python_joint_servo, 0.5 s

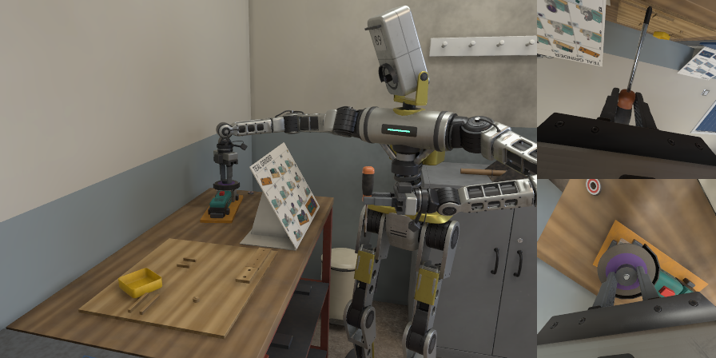R joints 112 107 -112 71 -95 87 156, 215 -691 101, 0 0 -100, 18 98 0, 35. L joints 62 63 -91 128 -84 -15 149, 409 46 216, 50 -87 0, 87 50 -1, 26. Torso joints 466. Base. Camera 1433 539 584, -74 -61 -27, -63 77 -1
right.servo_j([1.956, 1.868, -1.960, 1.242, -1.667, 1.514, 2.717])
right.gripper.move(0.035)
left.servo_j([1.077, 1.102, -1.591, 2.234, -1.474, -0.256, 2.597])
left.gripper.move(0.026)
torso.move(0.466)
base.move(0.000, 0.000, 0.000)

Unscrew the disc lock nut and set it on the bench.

right.servo_j([1.955, 1.867, -1.960, 1.240, -1.665, 1.515, 2.191])
right.gripper.move(0.025)
left.servo_j([1.077, 1.102, -1.590, 2.234, -1.472, -0.256, 2.596])
left.gripper.move(0.001)
